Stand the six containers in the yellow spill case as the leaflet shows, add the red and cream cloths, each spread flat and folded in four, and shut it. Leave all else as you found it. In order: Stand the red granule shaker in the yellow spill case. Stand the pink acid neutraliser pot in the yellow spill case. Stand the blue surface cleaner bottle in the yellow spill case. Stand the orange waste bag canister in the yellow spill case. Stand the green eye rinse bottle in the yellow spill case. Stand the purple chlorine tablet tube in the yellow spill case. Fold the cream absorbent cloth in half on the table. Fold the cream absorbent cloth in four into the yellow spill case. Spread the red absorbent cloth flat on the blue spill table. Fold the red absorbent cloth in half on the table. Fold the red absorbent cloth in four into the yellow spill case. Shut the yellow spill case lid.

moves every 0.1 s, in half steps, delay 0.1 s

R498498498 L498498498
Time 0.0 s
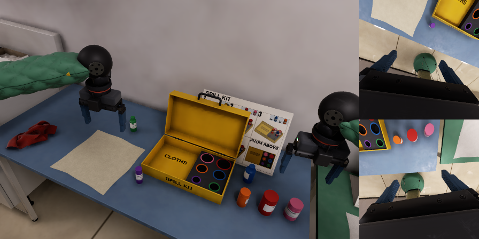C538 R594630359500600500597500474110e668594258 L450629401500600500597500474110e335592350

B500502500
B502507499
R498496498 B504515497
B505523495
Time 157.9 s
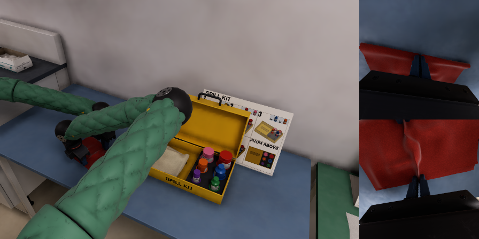C538 R404719440509599512581500441007e501602393 L423719466497600496580500440002e304629455

R500498498 L500500498
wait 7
R500498498500500500510
hold
R500498496502502500500
hold
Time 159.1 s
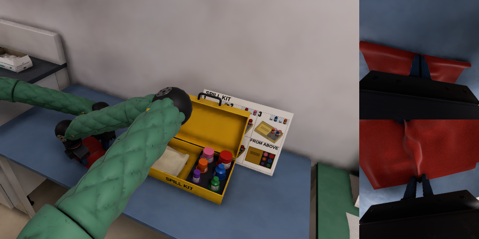C538 R404719440509599512581500441017e501602393 L423719466497600496580500440002e304629455

R502498496500500500500
hold
R500498498500500500492
R500498498500500500492
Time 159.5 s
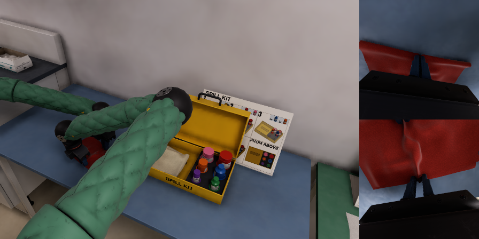C538 R404719440509599512580500440017e501602393 L423719466497600496580500440002e304629455

R500498498500500500494
hold
hold
hold
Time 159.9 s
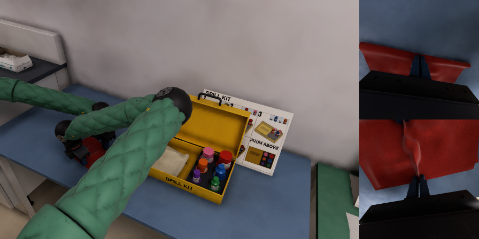C538 R404719440509599512580500440006e501602393 L423719466497600496580500440002e304629455

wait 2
R500474498500500500490 L500476498
R500448498 L500450498
R502430496 L502432496
R504424496 L504426496
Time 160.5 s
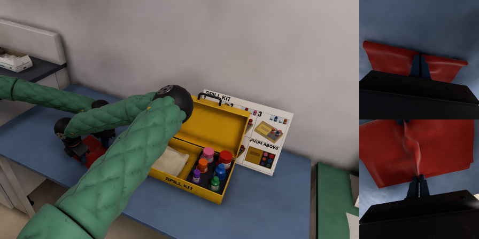C538 R404713440509599512580500440004e503597391 L423713466497600496580500440002e303626455

R510422497 L508424497
R518422500e520462480 L516424500
R528424501e525462477 L526426501
R540422503e534464470 L536424502
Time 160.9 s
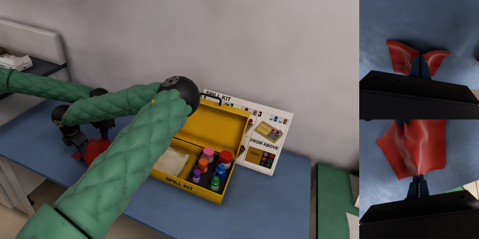C538 R407697441509599512580500440004e507587386 L425698466497600496580500440002e304619455

R554426504e545470463 L548426504
R564436503500498500500e547480461 L560436505500498502500
R578454505500494502500e560492455 L574446509500494500500
R590472504498490502500e562502453 L581464510500490500500
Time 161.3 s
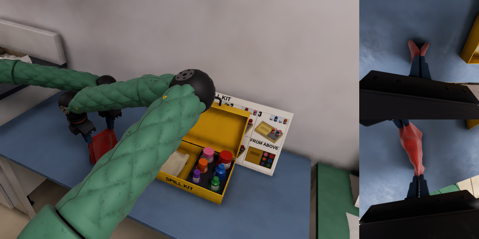C538 R419683442509599513581500441004e518580377 L436684467497600496581500441002e315613457

R598486505498488500500 L589478512498488500500
R598492505498488500500 L595486513498488502500
R598496505498488500500 L595492513500486502500e609504499
R598496503498488500500 L595494511500486500500e610504493
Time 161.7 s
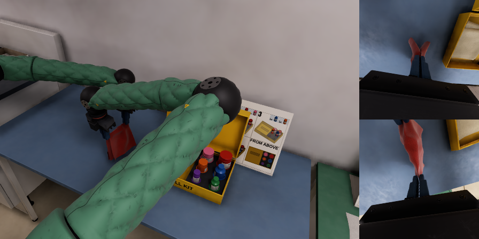C538 R439681444507599512586500448004e532580366 L455680471496600494586500448002e334612457

R600494504500488500500 L596494509500486500500
R598498501498488502500 L592498505500488500500
R591490499498490502500e544516453 L587488500500490500500
R586496490498492500500e540512454 L580494491
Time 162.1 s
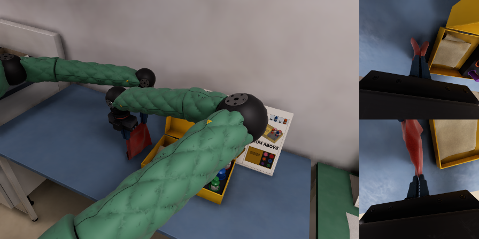C538 R460680445505599511590501456004e543583353 L475680473496600492590500457002e355612455

R575494481 L571496482
R569494474 L565500475502498498500
R562504471502500500500 L560510473502498500500
R558516472 L553518474
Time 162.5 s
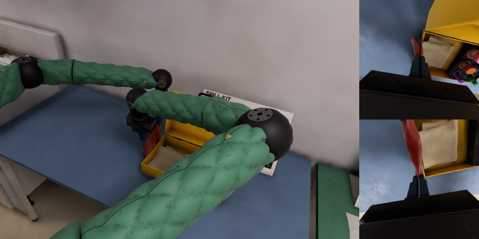C538 R475680441504599511591500459004e550584344 L489680470496600492591501458002e366613452

R553526474502500502500e528532465 L551524474502500502500
R549530476502500504500e526528465 L549530476502500504500
R547534475502500504500 L545534477504500504500
R545538475501500506500 L543538479504500504500
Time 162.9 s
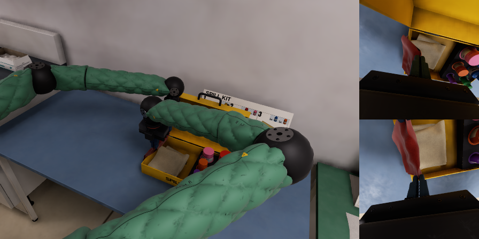C538 R488686436502599512591503459004e559589331 L502686464493600493591503459002e382617446

R541542477503500506500 L539538480505500507500
R539544480503500506500 L537542480503500506500
R536546482503498506500 L534546482504500504500
R532548484 L530546485504500504500
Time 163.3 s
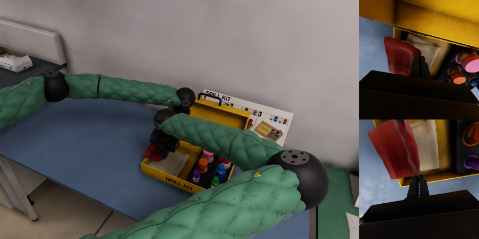C538 R497695431497599514591509459004e564597323 L511696460488599495591509459002e393622441

R528550483502500502500e509534489 L528548485
R526552483e507532495 L526548485
R522544486e504526498 L522544486500500498500
R520542488498500498500 L520540488500500496500
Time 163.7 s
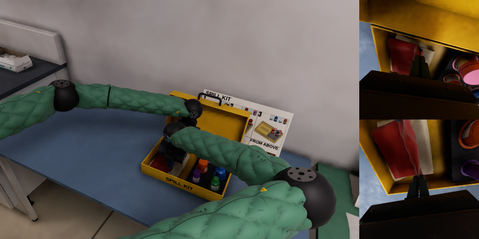C538 R504707428495599515591511459004e566602319 L517706457486599496590511459002e401628436

R519536490499500494500 L517536490499500494500
R517526492499500494518 L515524492499500494519
R509512493 L509514493498500496500
hold
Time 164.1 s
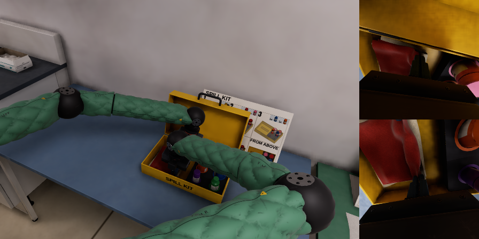C538 R508714427498599514591508459006e566604319 L521713455490599495591507459003e404632434

hold
hold
hold
hold
hold
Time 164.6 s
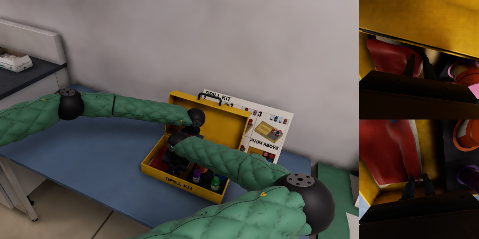C538 R508714426498599514591508459022e566605319 L521714455490599495591507459021e404632434

R494498499 L494496499
L494494501
R494496499
R496496500 L496496500
hold
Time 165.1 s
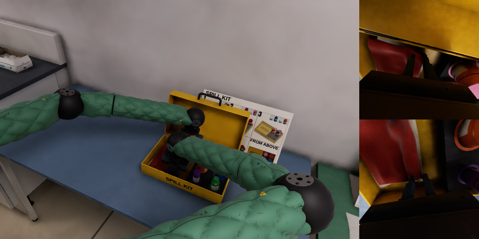C538 R508714426498599514591508459022e566605320 L521714455490599495591507459021e403632434

R498496500
R500482498500504498500 L498482498500504498500
R502462496498508496500 L502462496500508496500
R498442500498512496500 L498440498500512496500
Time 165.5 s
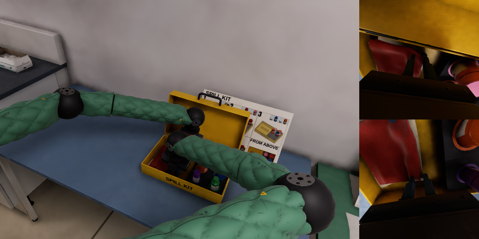C538 R508711426500599514590506456022e566603319 L521710456491600496590506456021e403630435

R492430503501514494500e493472509 L492430499501514494500
R485422506501518494500e488464517 L483420506499516494500
R479414510499520492500 L477416509499520494500
R479424508499516494500 L479424510499518494500
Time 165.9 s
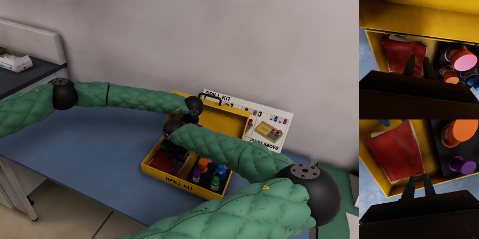C538 R506696428506599514584503446022e565594320 L519695457495600496584502446021e396622439

R483442506499512494500 L483442506499512494500
R492468501498508496500 L490468501498506498500
L496486500500504500500
hold
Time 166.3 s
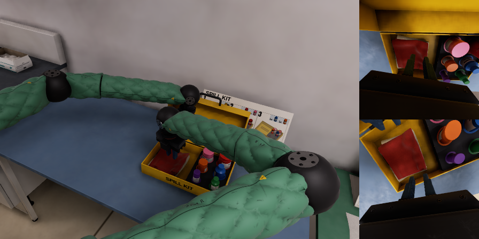C538 R504688428509599512580500440022e563591321 L517687457497600496580500441021e393618441

hold
hold
hold
R496494500
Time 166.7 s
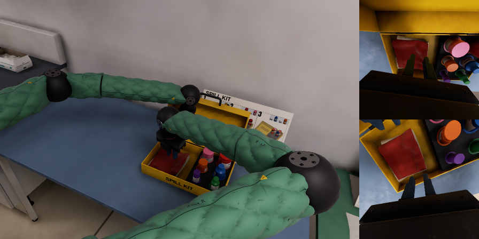C538 R504688428509599512580500440022e563591321 L517687458497600496580500440021e393618441

L496496500
hold
L496496498
hold
hold
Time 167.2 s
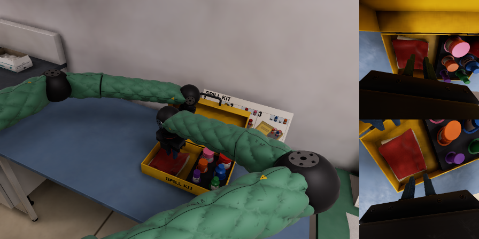C538 R504688429509599512580500441022e563590321 L517687457497600496580500440021e393618441

R490472485 L496478498498486496500
R488446466500500500538 L497458494497472494500
R502428446500500502500e514482447 L497444492497466492500
R524434432498500502500e518488432 L499444490497464492500
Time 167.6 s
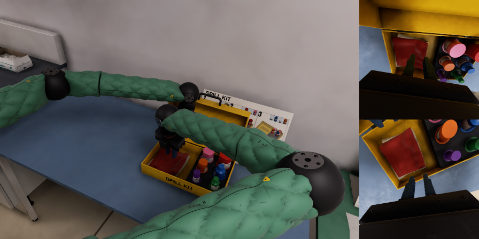C538 R503681424509599512580500441023e565587314 L517682457500600495587497451021e390616443

R551450427496502502500e524500416 L499442494497462492500
R569472429496502504500e525516410 L499446494497464492500
R579480431496502504500e523524406 L498448496499464492500
R581480429494502503500e519524408 L499444494499464492500
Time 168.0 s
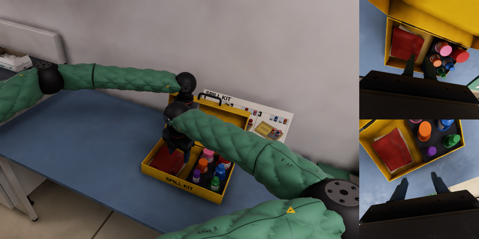C538 R515672410507599511580501440060e570588293 L517671455508600494597491476021e385611445

R579478427494502503500 L498440496499464490500
R575478428 L497444494499464490500e498476500
R575480428496502502500 L498446498501464492500
R577480428496502504500e504530416 L502446498501464492500
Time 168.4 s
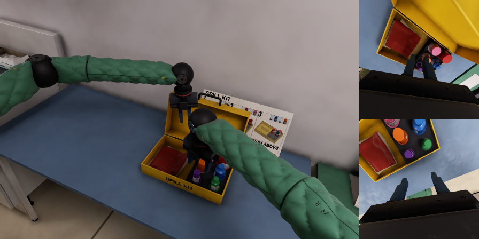C538 R532668395505600507579501439060e573595270 L517660455516599497599485502021e381603446

R579480429494502503500e501528422 L506450503501464490500
R581480429e497528423 L507452507503464490512
R577480430496502502500 L507456509503464492500
R577478430496502504500 L513456512503464492500
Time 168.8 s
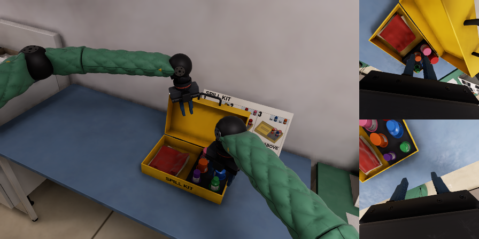C538 R549665380503600504578501438060e572602251 L519650456521598504594478527031e380597446

R575480428494502503500 L516456516505464493500
R572480434 L518462518505464493500
R559482446496502502500 L520462522505464493500
R539486462 L523466525505464493500
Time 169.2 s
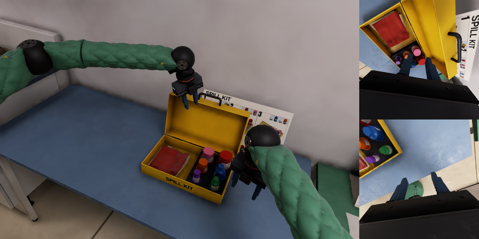C538 R565661366500600502578501437060e570610237 L523642459524596513582473551033e382592443

R520492480 L527468529507464493500
R505496493 L529470532507464495500
L531470532509464495500
L531472530509464495500
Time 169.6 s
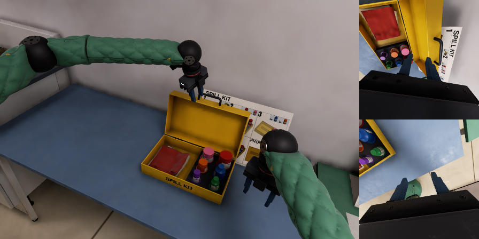C538 R569660362500600500577501437060e569612235 L529636466524594523565467569033e390587438

L529476528509464495500
L525484529509466495500
L527500529508470497500
L527514529506476497500
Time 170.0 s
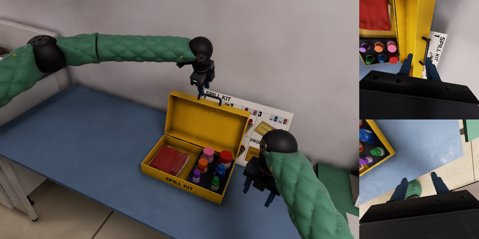C538 R569660362500600500577500437060e569612235 L535633472520592532546462580033e398585434

L525528525504486498500
L518532518
L507520509
L498506504
